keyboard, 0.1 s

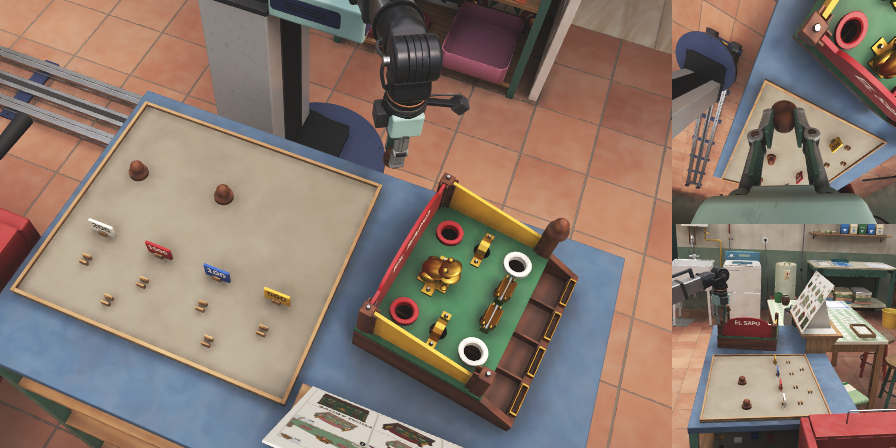R 140 954 705, -1 100 0, 15 0 -99, 25. Base. Camera 1147, 3 86 50, 100 -4 0

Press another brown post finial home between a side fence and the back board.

> d21 r4 s5 q1 x11
